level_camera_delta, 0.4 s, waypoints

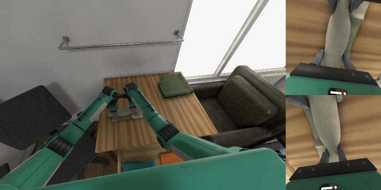R -73 723 474, 3 99 -16, -14 17 98, 27. L -203 719 455, 2 100 -5, 14 -5 -99, 61. Base. Head -9 49. Camera 1545, 0 75 66, 100 0 0

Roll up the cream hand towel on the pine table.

R500502500502500501497 L500501500495499500483 B500500500 E500500
